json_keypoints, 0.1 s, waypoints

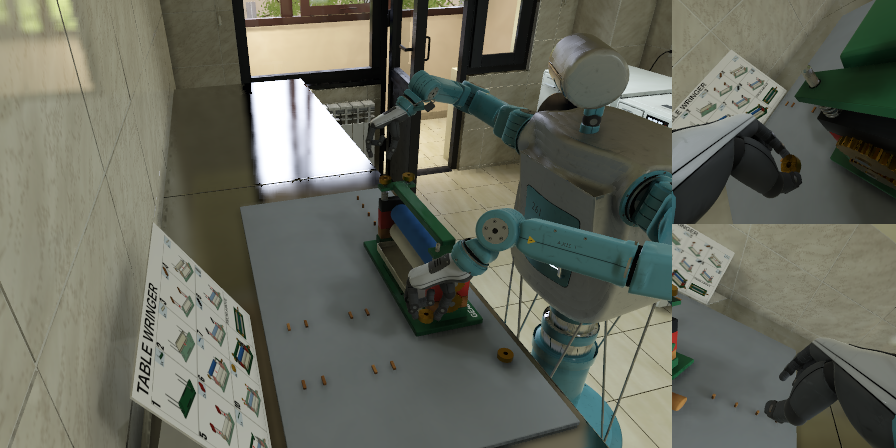R 447 -372 183, 18 21 -96, 97 -20 14, 21, tips 15 22 124, 15 72 126, 6 43 74. L 561 222 111, 0 0 -100, -93 36 0, 12, tips 16 -28 124, 16 -66 125, 6 -44 64. Base. Camera 889 865 713, -21 -84 -50, -97 25 -2
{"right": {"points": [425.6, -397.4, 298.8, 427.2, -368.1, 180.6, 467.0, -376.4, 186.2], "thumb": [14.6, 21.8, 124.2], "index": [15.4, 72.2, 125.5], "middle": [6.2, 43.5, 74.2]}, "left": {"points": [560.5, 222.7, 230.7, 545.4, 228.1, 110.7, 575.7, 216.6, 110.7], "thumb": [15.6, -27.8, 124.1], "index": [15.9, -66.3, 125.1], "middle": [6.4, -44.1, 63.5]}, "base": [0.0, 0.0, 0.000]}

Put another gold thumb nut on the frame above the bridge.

{"right": {"points": [425.5, -397.2, 298.8, 427.0, -367.9, 180.7, 466.8, -376.2, 186.2], "thumb": [14.8, 22.0, 124.2], "middle": [6.2, 43.7, 72.8]}, "left": {"points": [558.6, 214.2, 259.9, 549.2, 216.8, 139.9, 568.4, 211.1, 139.9], "thumb": [16.4, -39.7, 121.2], "index": [17.3, -54.2, 122.0], "middle": [6.4, -44.2, 63.4]}, "base": [-0.1, 0.0, 0.000]}
